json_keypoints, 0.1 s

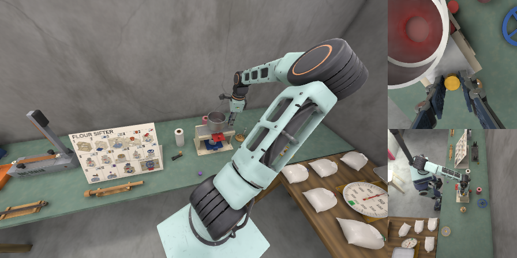R 355 -394 178, 0 0 -100, 78 -62 0, 26. Base. Camera -12 93 727, 59 -36 -73, -52 -85 0
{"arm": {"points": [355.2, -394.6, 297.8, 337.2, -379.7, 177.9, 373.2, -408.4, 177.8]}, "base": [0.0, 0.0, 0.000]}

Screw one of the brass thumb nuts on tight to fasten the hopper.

{"arm": {"points": [355.0, -394.2, 297.8, 347.6, -376.1, 177.9, 363.0, -411.5, 177.8]}}
